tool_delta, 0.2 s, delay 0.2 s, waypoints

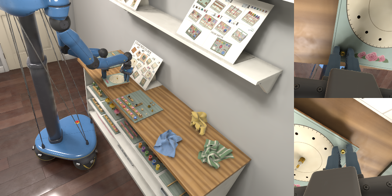R -78 1018 1538, 1 100 0, 96 -1 -29, 15. L -277 1018 1564, 0 100 0, 51 0 -86, 15. Base. Camera 1862, 6 61 79, 100 -10 0

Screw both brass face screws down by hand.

R499500500500500501500 L500500500500500404500 B500500500
